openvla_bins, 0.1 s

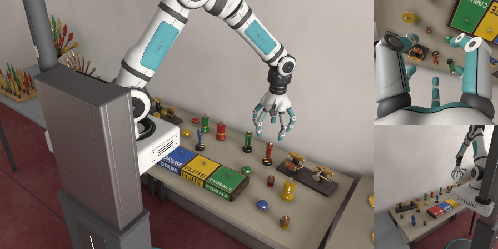R 312 12 1213, 0 85 53, -28 -51 81, 103, tips 0 -65 147, 55 -18 147, 34 46 147, -34 46 147, -55 -18 147. Base. Camera 905, 0 -85 -53

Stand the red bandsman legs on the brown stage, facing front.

131 128 139 128 147 140 136 128 130 128 125 128 128 126 126 128 130 126 128 131 128 128 128 128 128
